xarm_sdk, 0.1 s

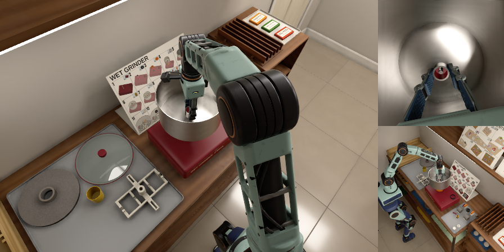R 503 -221 244, -1 -2 -100, 86 -50 0, 39. Base. Camera 160 159 926, 36 -40 -84, -70 -72 4
arm.set_servo_cartesian([502.6, -221.1, 244.2, -179.7, 1.2, 59.9])
arm.set_gripper_position(243)
base.move(0.0, 0.0, 0.0)

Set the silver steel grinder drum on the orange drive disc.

arm.set_servo_cartesian([501.8, -221.2, 223.2, -179.8, 1.0, 59.6])
arm.set_gripper_position(172)
base.move(0.0, -0.2, 0.0)
